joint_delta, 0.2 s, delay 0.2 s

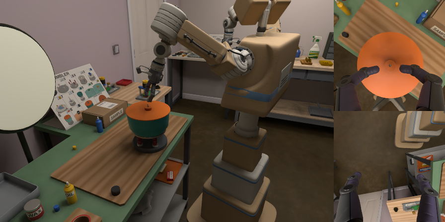R joints -23 138 37 121 -68 38 63, 317 -350 1156, 0 0 -100, 0 100 0, 126, tips 0 -74 146, 0 74 147. L joints 144 47 -136 128 -78 8 -60, 355 410 1107, 21 27 -94, 79 -62 0, 41, tips 0 29 130, 0 -29 131. Torso joints 577. Base. Camera -280 1055 1495, 56 -70 -45, -78 -62 -1

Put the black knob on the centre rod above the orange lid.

R500501501501500500502500 L500500500500499500500499t500500500i500500500 B500505505
